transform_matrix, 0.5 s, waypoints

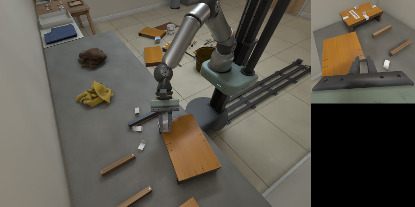R 686 304 949, 35 64 -68, 88 -47 1, 22. Base. Camera 867 578 1496, -30 -57 -76, -86 50 -4
matrix: 0.316 0.882 0.351 0.686 0.602 -0.472 0.645 0.304 0.734 0.007 -0.679 0.949; gripper: 0.022
base: 0.000 0.000 0.000

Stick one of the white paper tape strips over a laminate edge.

matrix: 0.141 0.971 0.193 0.608 0.574 -0.239 0.784 0.278 0.807 0.000 -0.591 0.942; gripper: 0.017
